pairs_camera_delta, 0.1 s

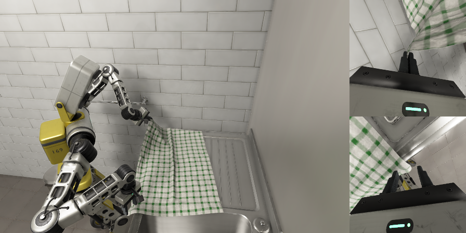R -200 409 911, -3 86 50, -51 42 -75, 50. L -163 15 1321, 48 16 86, -60 77 20, 2. Camera 881, -3 -84 -54

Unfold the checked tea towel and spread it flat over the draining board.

R: position x=+1 y=-24 z=-12 rotation rx=+0.5 ry=-0.1 rz=-0.7 grip=+30 | L: position x=+0 y=+0 z=+0 rotation rx=+0.0 ry=+0.0 rz=+0.1 grip=-2
